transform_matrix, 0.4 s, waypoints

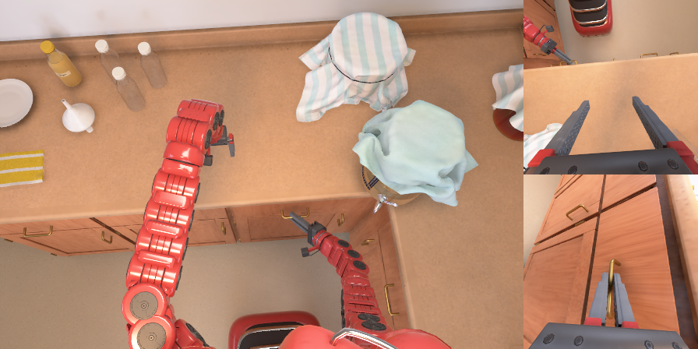R 577 -84 768, 69 57 -46, 56 0 83, 9. L 681 153 1173, 0 0 -100, 0 100 0, 80. Camera 230 54 2251, 33 -2 -94, -8 -100 0
right matrix: -0.469 0.556 0.686 0.577 0.824 -0.005 0.567 -0.084 0.318 0.831 -0.456 0.768; gripper: 0.009
left matrix: -1.000 0.000 -0.004 0.681 0.000 1.000 -0.001 0.153 0.004 -0.001 -1.000 1.173; gripper: 0.080

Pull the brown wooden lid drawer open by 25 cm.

right matrix: -0.471 0.565 0.677 0.468 0.823 0.004 0.568 -0.084 0.318 0.825 -0.467 0.764; gripper: 0.000
left matrix: -1.000 0.000 -0.002 0.679 0.000 1.000 -0.001 0.153 0.002 -0.001 -1.000 1.174
